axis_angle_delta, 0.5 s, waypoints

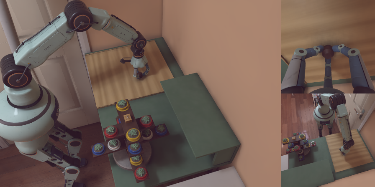R 541 189 25, 1 1 -100, 53 85 1, 26, tips 0 -22 145, 18 11 145, -18 10 145. Base. Camera 473 -899 1130, 4 65 -76, 99 -11 -4

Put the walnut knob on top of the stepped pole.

position: -0.2 -2.2 4.3; rotation: 0.52 -0.86 0.01 0.1; gripper: 1.0; thumb: 0.0 2.6 -1.5; index: -3.2 -1.8 -2.4; middle: 3.1 -1.8 -2.3
